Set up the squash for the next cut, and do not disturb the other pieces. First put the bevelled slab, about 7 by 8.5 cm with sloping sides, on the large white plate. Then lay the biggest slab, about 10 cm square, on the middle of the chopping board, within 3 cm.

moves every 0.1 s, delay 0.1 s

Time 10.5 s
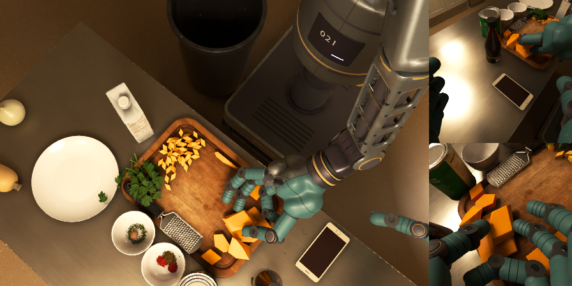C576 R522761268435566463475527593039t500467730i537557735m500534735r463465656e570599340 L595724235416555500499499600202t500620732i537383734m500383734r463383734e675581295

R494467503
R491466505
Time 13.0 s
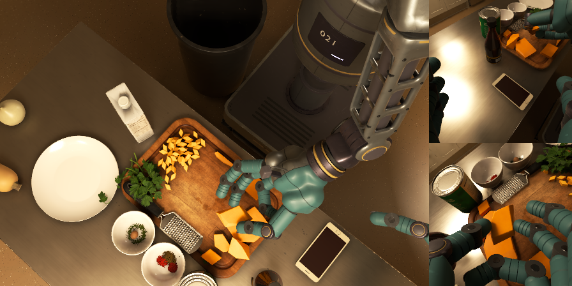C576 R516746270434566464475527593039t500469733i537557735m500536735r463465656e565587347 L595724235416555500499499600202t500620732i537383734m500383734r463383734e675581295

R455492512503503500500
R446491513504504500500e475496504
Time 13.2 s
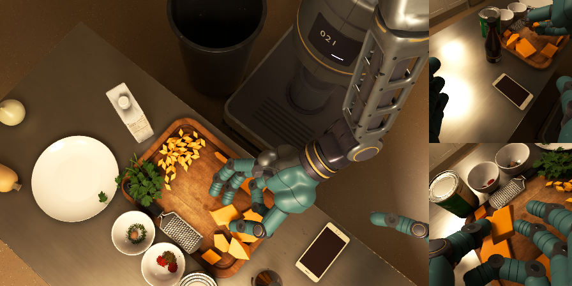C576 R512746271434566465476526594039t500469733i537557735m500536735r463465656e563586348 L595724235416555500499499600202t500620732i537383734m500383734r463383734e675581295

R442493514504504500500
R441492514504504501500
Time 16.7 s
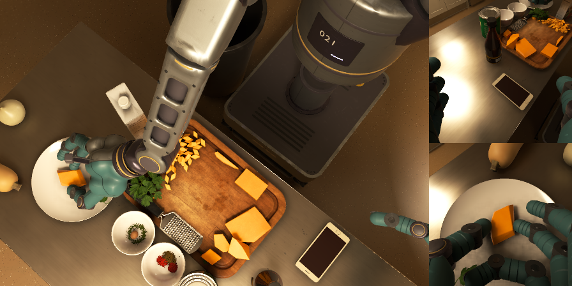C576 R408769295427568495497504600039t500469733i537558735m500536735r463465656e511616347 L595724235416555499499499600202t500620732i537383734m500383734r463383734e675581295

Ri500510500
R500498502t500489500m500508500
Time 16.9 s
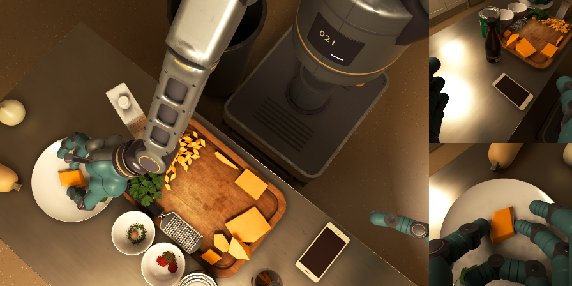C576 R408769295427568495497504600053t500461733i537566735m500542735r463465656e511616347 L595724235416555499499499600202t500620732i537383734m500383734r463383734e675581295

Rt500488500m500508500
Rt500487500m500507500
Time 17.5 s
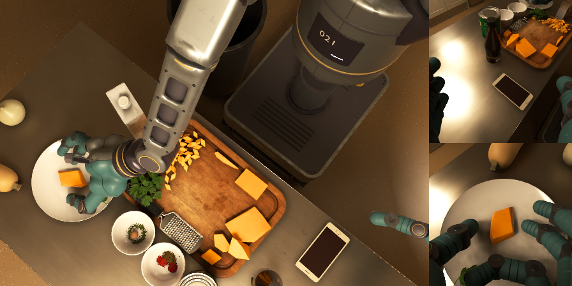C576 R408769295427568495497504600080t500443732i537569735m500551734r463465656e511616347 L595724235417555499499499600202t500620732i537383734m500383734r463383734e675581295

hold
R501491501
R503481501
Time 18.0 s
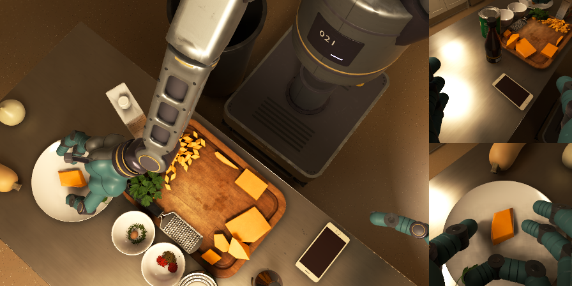C576 R409765295427568495496504600080t500443732i537569735m500551734r463465656e512610349 L595724235416555500499499600202t500620732i537383734m500383734r463383734e675581295

R520452496500501500500
R530455495
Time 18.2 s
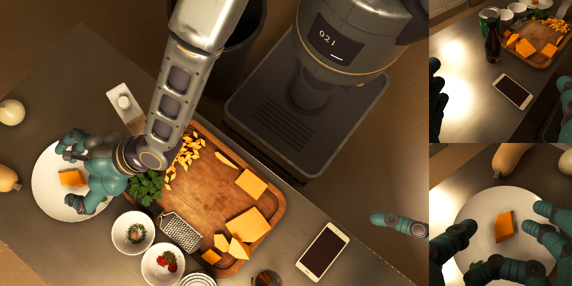C576 R411758295427568494496504600080t500443732i537569735m500551734r463465656e513606351 L595724235416555500499499600202t500620732i537383734m500383734r463383734e675581295

R541464491
R549475489e527482497
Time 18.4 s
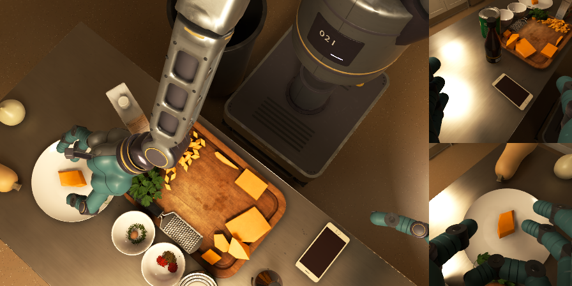C576 R418747293427568494496505600080t500443732i537569735m500551734r463465656e518596354 L595724235416555500499499600202t500620732i537383734m500383734r463383734e675581295

R554487488
R557494488
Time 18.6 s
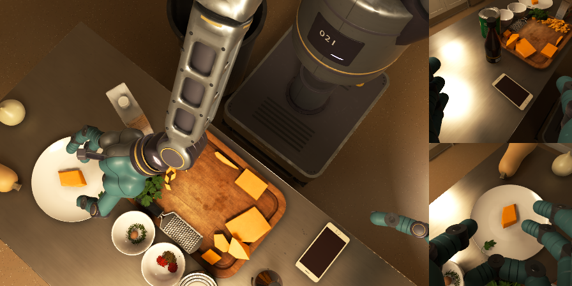C576 R426744291427568494496505600080t500443732i537569735m500551734r463465656e521594354 L595724236416555500499499600202t500620732i537383734m500383734r463383734e675581295

R558499488
R557500488
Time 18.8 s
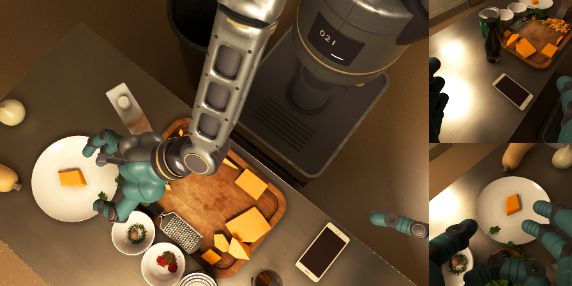C576 R440742288427568494496505600080t500443732i537569735m500551734r463465656e530591352 L595724235416555500499499600202t500620732i537383734m500383734r463383734e675581295

R553500489
R549500491501499500500
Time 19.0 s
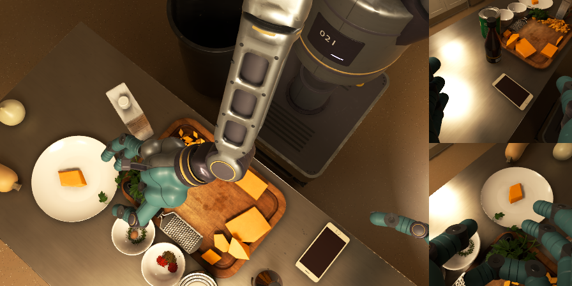C576 R451742285427568494497504600080t500443732i537569735m500551734r463465656e535591350 L595724235416555500499499600202t500620732i537383734m500383734r463383734e675581295

R541499493501494500500
R534499495501487500500
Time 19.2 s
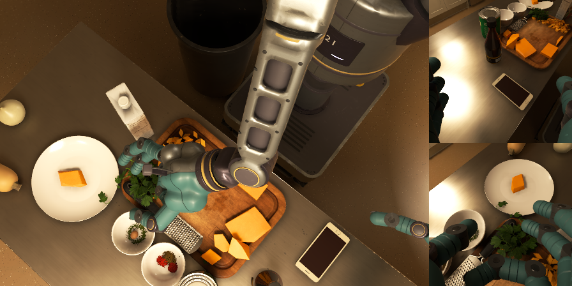C576 R461743283427568494495504600080t500443732i537569735m500551734r463465656e540590349 L595724235416555500499499600202t500620732i537383734m500383734r463383734e675581295

R529499497501483500500e518489503
R529499498502481500500e517488504
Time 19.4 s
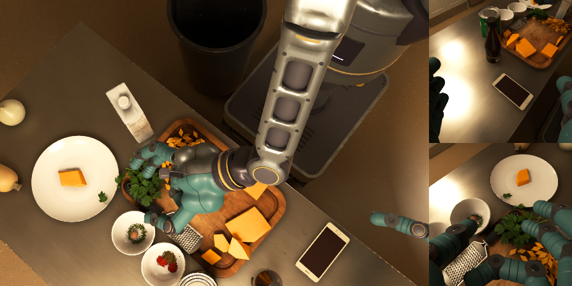C576 R467743281427567487485503599080t500443732i537569735m500551734r463465656e544587350 L595724235416555500499499600202t500620732i537383734m500383734r463383734e675581295

R530499497502480500500
R529498497502480500500
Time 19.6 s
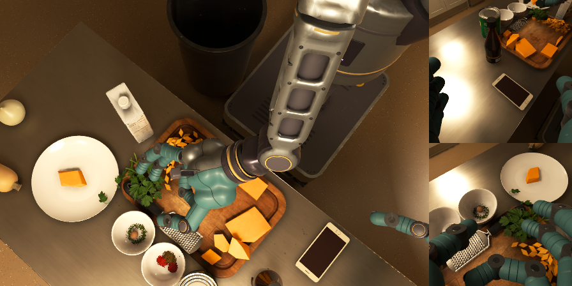C576 R473743280430568478472502596080t500443732i537569735m500551734r463465656e547584351 L595724236416555500499499600202t500620732i537383734m500383734r463383734e675581295

R528499497501481499500
R528499497501481499500
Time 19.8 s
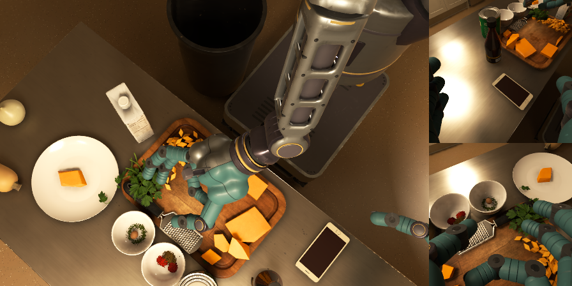C576 R477743279432568471461501592080t500443732i537569735m500551734r463465656e547583352 L595724235416555500499499600202t500620732i537383734m500383734r463383734e675581295

R528499497501481500500
R528499497502481500500
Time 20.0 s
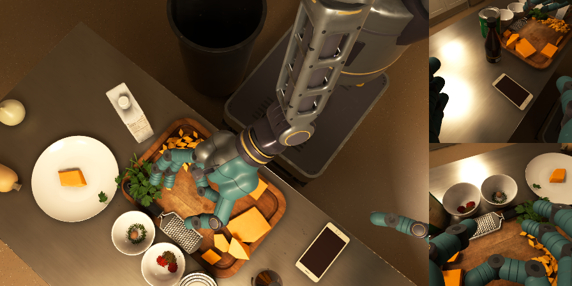C576 R485743277438568461447500585080t500443732i537569735m500551734r463465656e546580355 L595724235416555500499499600202t500620732i537383734m500383734r463383734e675581295

R529499496502481499500
R528498496501480499500
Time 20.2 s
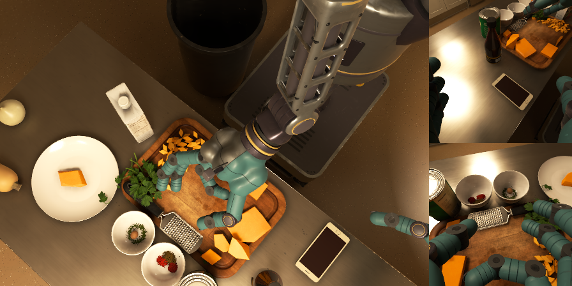C576 R491743276443568454436498577080t500443732i537569735m500551734r463465656e544579357 L595724235416555500499499600202t500620732i537383734m500383734r463383734e675581295

R526499496501480500500
R527501496501480500500
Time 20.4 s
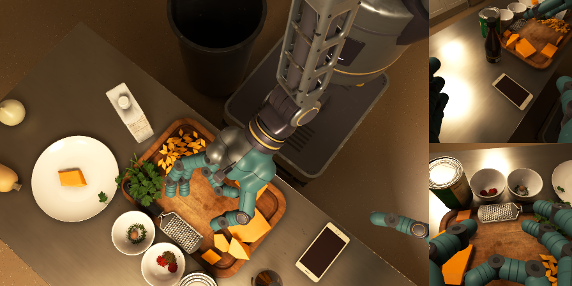C576 R497743274450569447426498567080t500443732i537569735m500551734r463465656e540578359 L595724235416555500499499600202t500620732i537383734m500383734r463383734e675581295

R526503495501480499500
R527504495501480499500e477504506
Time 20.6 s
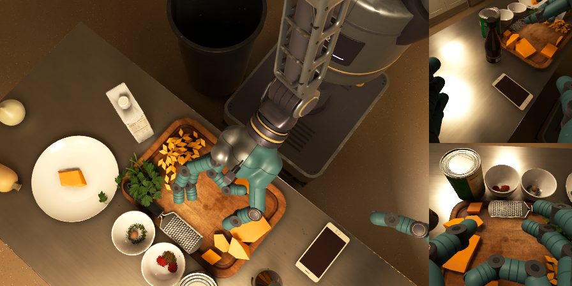C576 R503743273457569442417496556080t500443732i537569735m500551734r463465656e536577360 L595724235416555500499499600202t500620732i537383734m500383734r463383734e675581295

R525506496501480499500e476506505
R525507496501480499500
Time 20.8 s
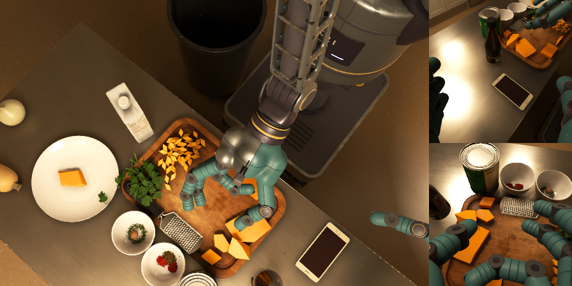C576 R509745272466570437411496544080t500443732i537569735m500551734r463465656e533578361 L595724235416555500499499600202t500620732i537383734m500383734r463383734e675581295

R523510496501480499500
R522512496501480499500
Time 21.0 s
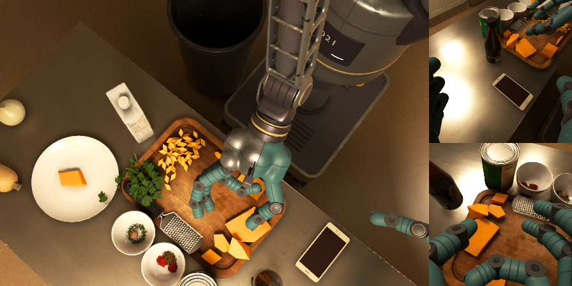C576 R513746271472570435406495535080t500443732i537569735m500551734r463465656e531579361 L595724235416555500499499600202t500620732i537383734m500383734r463383734e675581295

R518511496500483499500
R513509498500487499500
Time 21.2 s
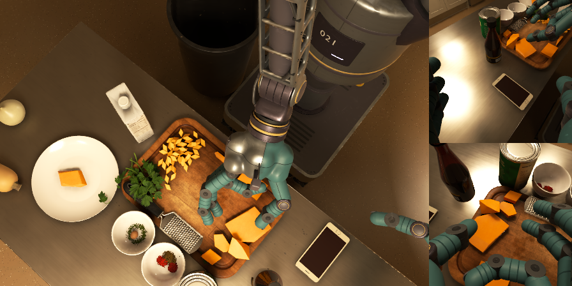C576 R519750269483571432402495519080t500443732i537569735m500551734r463465656e523582362 L595724235417555499499499600202t500620732i537383734m500383734r463383734e675581295

R507505499500492499500
hold
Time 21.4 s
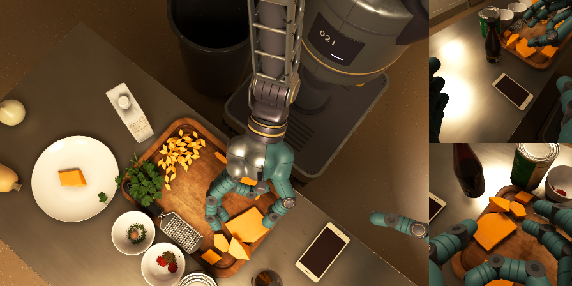C576 R522752269489572431401495511080t500443732i537569735m500551734r463465656e520584362 L595724235417555499499499600202t500620732i537383734m500383734r463383734e675581295

hold
hold
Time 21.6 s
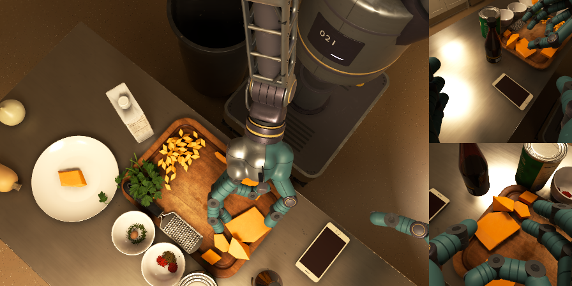C576 R522752268490572431401495510080t500443732i537569735m500551734r463465656e520584362 L595724235417555499499499600202t500620732i537383734m500383734r463383734e675581295

hold
hold
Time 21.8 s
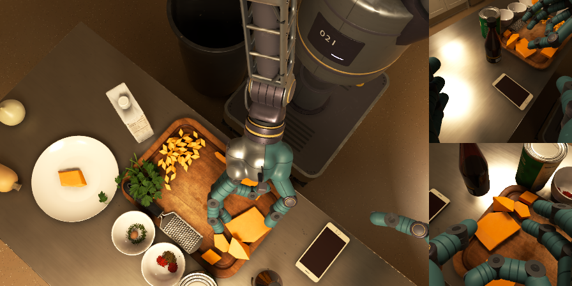C576 R522752268490572431401496510080t500443732i537569735m500551734r463465656e519584363 L595724235416555499499499600202t500620732i537383734m500383734r463383734e675581295

hold
R499498502
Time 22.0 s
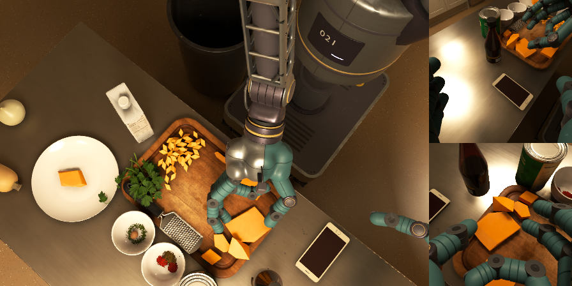C576 R522752268490572431401496510080t500443732i537569735m500551734r463465656e519584363 L595724235416555499499499600202t500620732i537383734m500383734r463383734e675581295

hold
hold
hold
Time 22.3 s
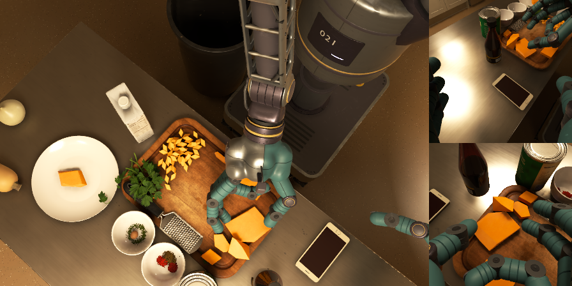C576 R522752268490572431401496510080t500443732i537569735m500551734r463465656e519584363 L595724235416555499499499600202t500620732i537383734m500383734r463383734e675581295

Rt500481500m500511501
hold
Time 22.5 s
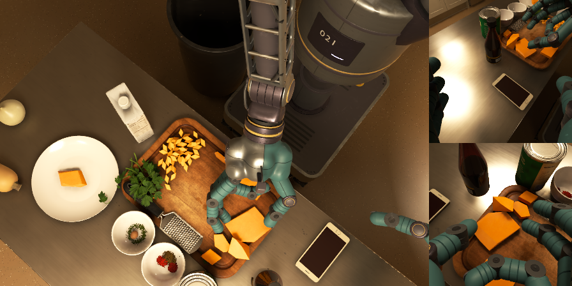C576 R522752268490572431401496510086t500439732i537569735m500554735r463465656e519584363 L595724235416555499499499600202t500620732i537383734m500383734r463383734e675581295

Rt500481500m500510500
Rt500483499m500506500
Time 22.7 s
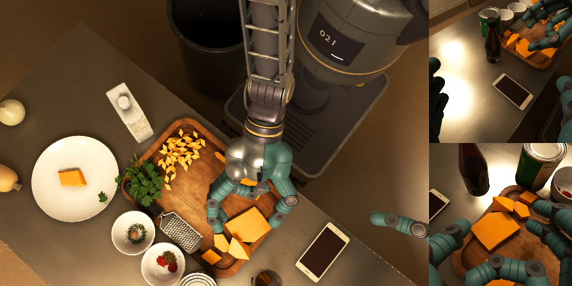C576 R522752268490572431401496510107t500426732i537569735m500562735r463465656e519584363 L595724235416555499499499600202t500620732i537383734m500383734r463383734e675581295

Rt500486499m500503499
Rt500489500
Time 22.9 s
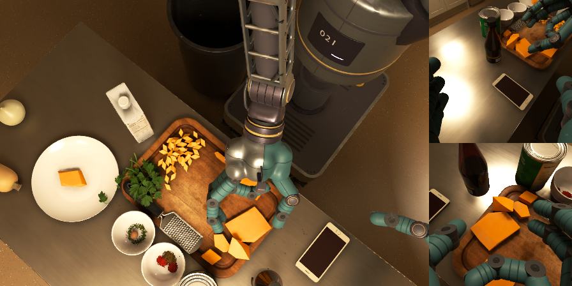C576 R522752268490572431401496510119t500417732i537569735m500564735r463465656e519584363 L595724235416555499499499600202t500620732i537383734m500383734r463383734e675581295

Rt500492500
Rt500493500
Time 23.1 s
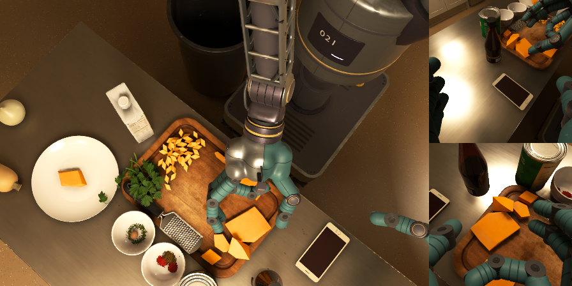C576 R522752268490572431401496510123t500412732i537569735m500564734r463465656e519584363 L595724235417555499499499600202t500620732i537383734m500383734r463383734e675581295

Rt500493500
Rt500494500
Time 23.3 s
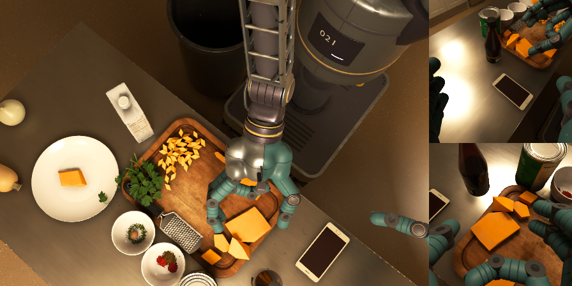C576 R522752268490572431401496510128t500408732i537569735m500564734r463465656e519584363 L595724235416555499499499600202t500620732i537383734m500383734r463383734e675581295

Rt500494500
Rt500494500
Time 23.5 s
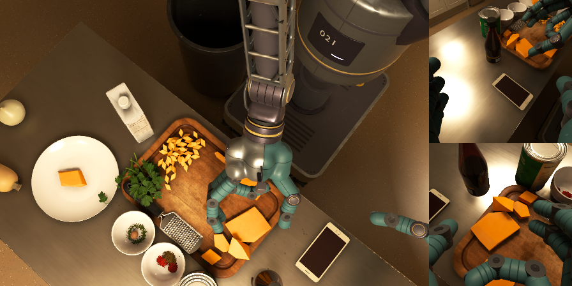C576 R522752268490572431401496510132t500404732i537569735m500564734r463465656e519584363 L595724235417555499499499600202t500620732i537383734m500383734r463383734e675581295

Rt500494500
R499502500t500494500
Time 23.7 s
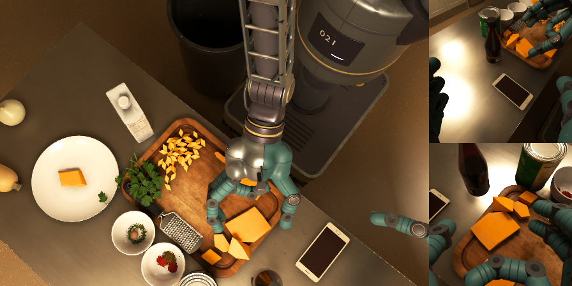C576 R522752268490572431401496510135t500401732i537569735m500564734r463465656e519584363 L595724235416555499499499600202t500620732i537383734m500383734r463383734e675581295

R499507499t500495500
R498515497499499500500t500497500
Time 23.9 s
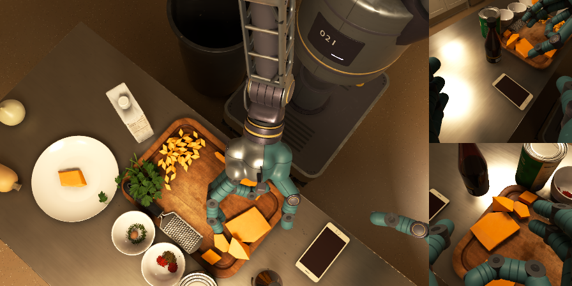C576 R522753268490572431401496510139t500397732i537569735m500564734r463465656e518585362 L595724235417555499498499600202t500620732i537383734m500383734r463383734e675581295

R497522495
R497526495e495527482
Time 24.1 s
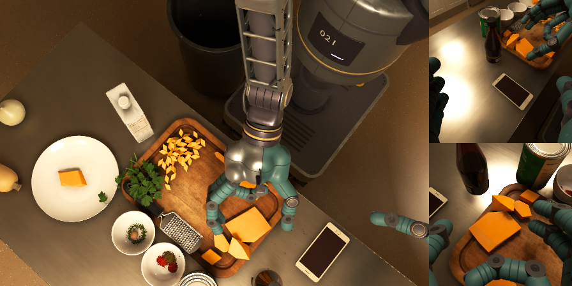C576 R521756267490571431401496509140t500396732i537569735m500564734r463465656e518587361 L595724235417555499498499600202t500620732i537383734m500383734r463383734e675581295

R498524497
R499518500
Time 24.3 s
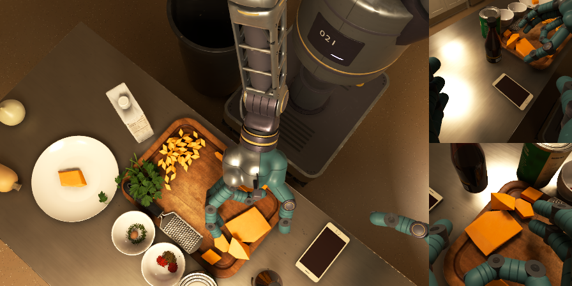C576 R521763265491571430400496509140t500396732i537569735m500564734r463465656e516595356 L595724235417555499498499600202t500620732i537383734m500383734r463383734e675581295

R499512501
R500506502
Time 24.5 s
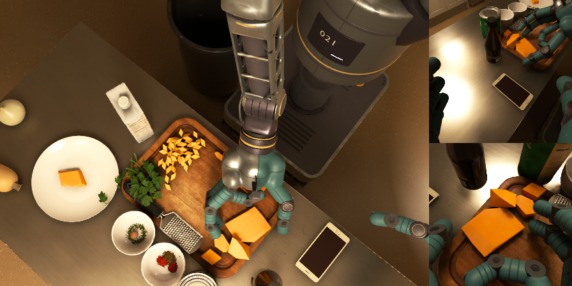C576 R520766265491571430400496509140t500396732i537569735m500564734r463465656e515597355 L595724235417555499498499600202t500620732i537383734m500383734r463383734e675581295

R501502502
R506499501
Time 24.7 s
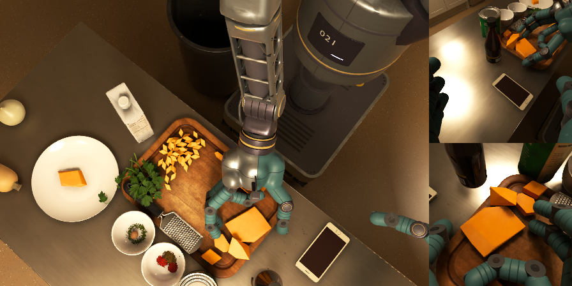C576 R520767266491571430400496509140t500396732i537569735m500565734r463465656e515598354 L595724235417555499498499600202t500620732i537383734m500383734r463383734e675581295

R513498500
R515498500
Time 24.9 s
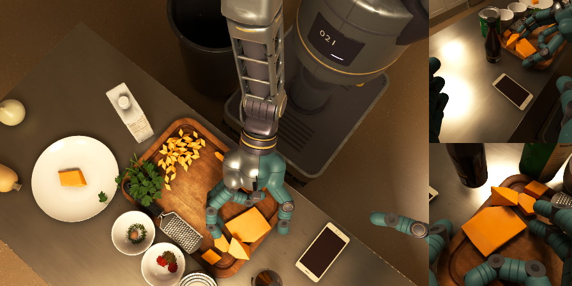C576 R523767265491571430400496509141t500396732i537569735m500565734r463465656e516598353 L595724235417555499498499600202t500620732i537383734m500383734r463383734e675581295

Rm500500501
hold
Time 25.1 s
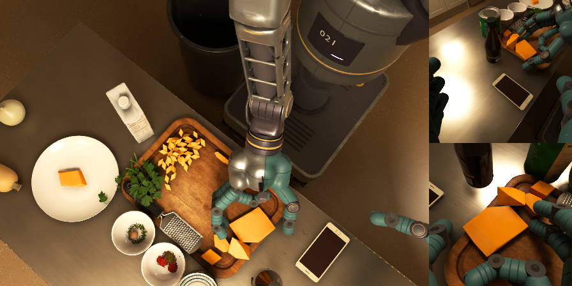C576 R525767265490571430401496509141t500396732i537569735m500565734r463465656e518598352 L595724235416555500499499600202t500620732i537383734m500383734r463383734e675581295

hold
Rt500513502m500499500
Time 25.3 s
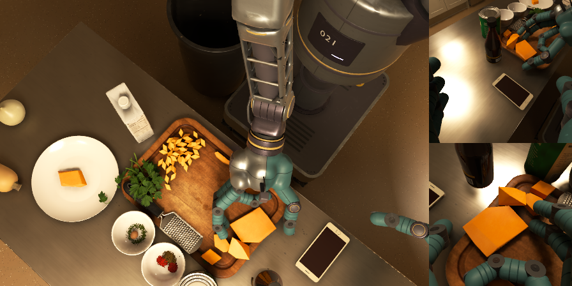C576 R525767265490571430401495509141t500396732i537569735m500565735r463465656e518598352 L595724235416555500499499600202t500620732i537383734m500383734r463383734e675581295

Rt500514502
Rt500513502m500499499
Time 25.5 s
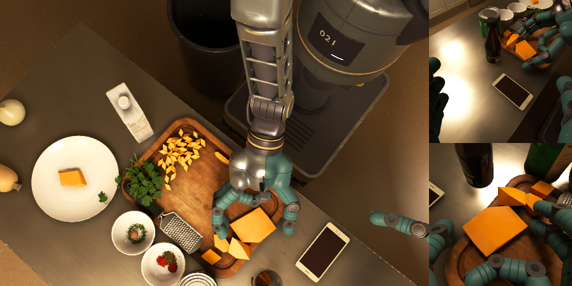C576 R525767265491571430401496509135t500401733i537569735m500565735r463465656e518598352 L595724235417555500499499600202t500620732i537383734m500383734r463383734e675581295

Rt500510500
Rt500509499m500500498
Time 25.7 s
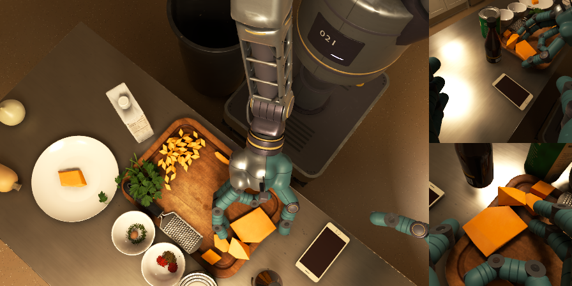C576 R525767265491571430400496509127t500409734i537569735m500564734r463465656e518598352 L595724235417555499499499600202t500620732i537383734m500383734r463383734e675581295

Rt500508499m500501500
Rt500508499
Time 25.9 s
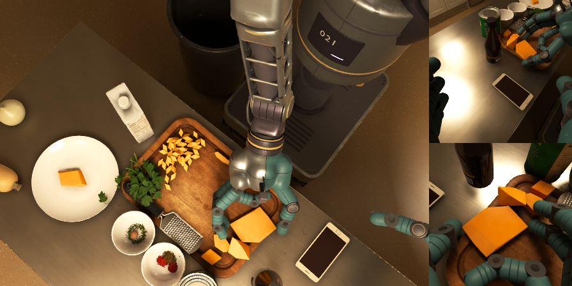C576 R525767265491571430400496509121t500416733i537569735m500565734r463465656e518598352 L595724235417555499499499600202t500620732i537383734m500383734r463383734e675581295

Rt500509498m500500502
Rt500509498m500498502
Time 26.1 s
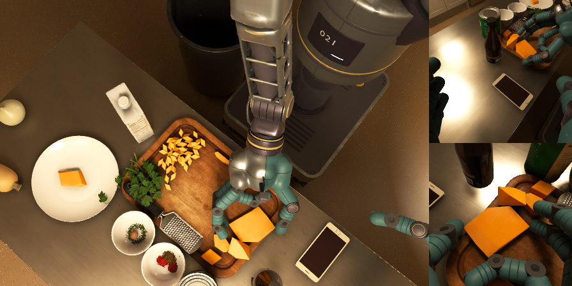C576 R525767265491571430400496509120t500418733i537569735m500567734r463465656e518598352 L595724235416555499499499600202t500620732i537383734m500383734r463383734e675581295

Rt500510498m500495502
Rt500510498m500490501
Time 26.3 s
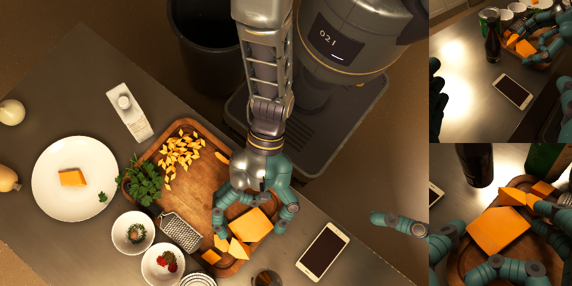C576 R525767265490571430401495509119t500423731i537569735m500570736r463465656e518598352 L595724235416555499499499600202t500620732i537383734m500383734r463383734e675581295

Rt500508499m500488499
Rt500505501m500488500
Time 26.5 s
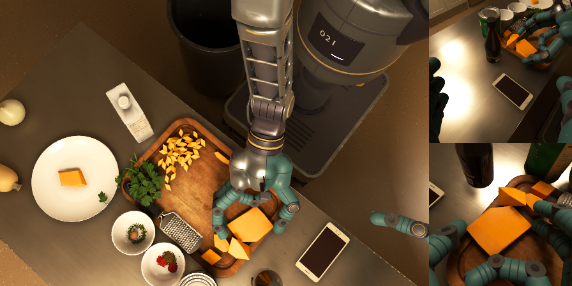C576 R525767265490571430401495509118t500424730i537569735m500570736r463465656e518598352 L595724235416555499499499600202t500620732i537383734m500383734r463383734e675581295

hold
hold
